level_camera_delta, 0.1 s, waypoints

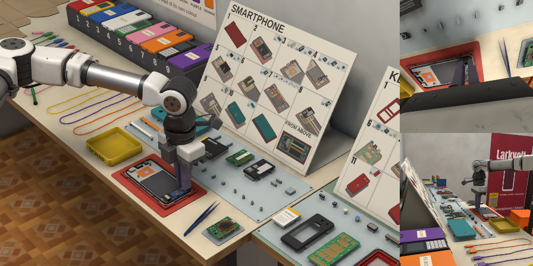R -80 921 1173, -1 100 -1, 63 0 -77, 9. Camera 949, -3 56 83, 100 5 0

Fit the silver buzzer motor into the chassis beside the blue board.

R500503500501500500491
